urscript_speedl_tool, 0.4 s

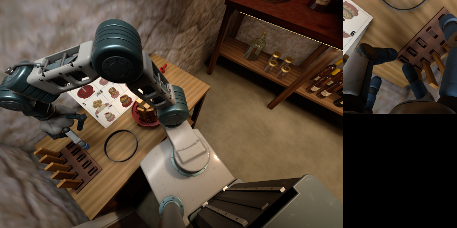R -401 549 215, -7 100 1, -71 -5 -70, 18, tips 0 -18 158, 89 0 157, 0 19 158, -65 0 158. Base. Camera 739, 0 88 47, 100 0 0

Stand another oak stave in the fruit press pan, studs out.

speedl(in_tool([-0.082, 0.175, 0.040, -0.08, -0.05, -1.82]), a=5)
rq_move(227)
set_thumb([0.000, 0.000, 0.000])
set_index([0.000, 0.000, 0.000])
set_middle([0.000, 0.000, 0.000])
set_ring([0.000, 0.000, 0.000])
set_base([0.000, 0.000, 0.000])
